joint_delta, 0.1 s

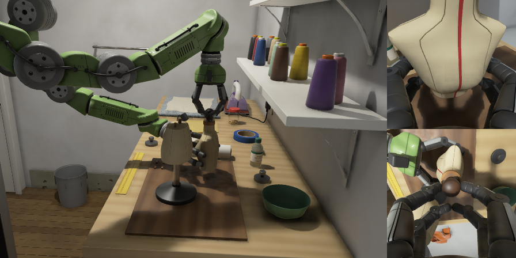R joints -21 48 22 49 102 165 137, 630 2 1141, 2 -3 -100, 97 -23 2, 25, tips 18 -21 147, 18 21 147, -18 7 143, -18 -8 143. L joints -7 -27 75 27 91 -33 8, 636 16 995, 78 -56 -28, -58 -81 1, 85, tips 18 53 147, 18 -49 146, -18 -46 146, -18 46 147. Torso joints 827. Base. Camera 460 -918 1410, 13 94 -33, 99 -12 4

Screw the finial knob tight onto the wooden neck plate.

R501511499480537461397504t500497500i500502500m500502500r500498500 L499498501503499502497485t500461495i501553485m501552482r501449482 B500500500
